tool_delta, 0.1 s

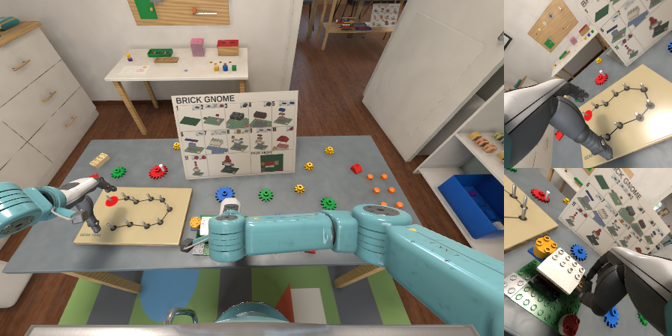R -60 550 231, -1 100 0, 1 0 100, 0, tips 17 36 103, 18 59 107, 7 44 64. L -398 486 251, -1 100 0, 15 0 -99, 96, tips 15 13 123, 24 -106 124, 6 -106 126. Base. Head 0 52. Camera 630, 0 78 62, 100 0 0

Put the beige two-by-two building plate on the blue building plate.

R499499489500500500501t500501502i500499499m500500500 L500500500t500500500i499500500m500500500 B500500500
